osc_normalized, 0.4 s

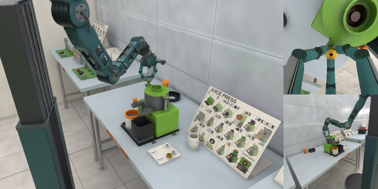R 409 359 277, -1 2 -100, -88 -48 0, 20, tips 0 -17 152, 17 10 152, -16 9 152. Base. Camera 221 -926 860, 10 88 -46, 99 -13 -2

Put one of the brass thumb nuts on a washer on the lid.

[0.002, 0.004, -0.049, 0.000, 0.000, 0.000, 0.93, 0.000, 0.000, 0.000, 0.000, 0.000, 0.000, -0.005, -0.007, 0.000, 0.000, 0.000, 0.000]
